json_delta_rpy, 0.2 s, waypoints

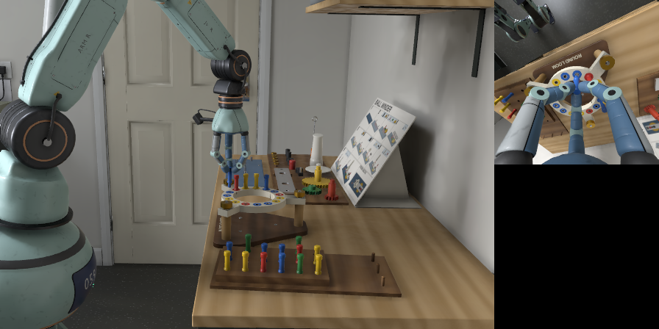R 340 258 154, 0 -1 -100, 81 59 -1, 7, tips 0 -11 146, 11 6 146, -10 5 146. Base. Camera 350 -990 485, 2 97 -25, 100 -2 2

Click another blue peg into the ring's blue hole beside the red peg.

{"arm": {"position": {"x": 0.0, "y": 0.1, "z": -4.0}, "rotation": {"roll": 0.3, "pitch": 0.1, "yaw": 0.0}, "grip": 0.00, "thumb": {"thumb_x": 0.0, "thumb_y": 12.1, "thumb_z": -6.2}, "index": {"index_x": -15.2, "index_y": -8.3, "index_z": -9.4}, "middle": {"middle_x": 16.0, "middle_y": -9.1, "middle_z": -10.4}}, "base": {"forward": 0.1, "left": 0.0, "turn_left": 0.0}}
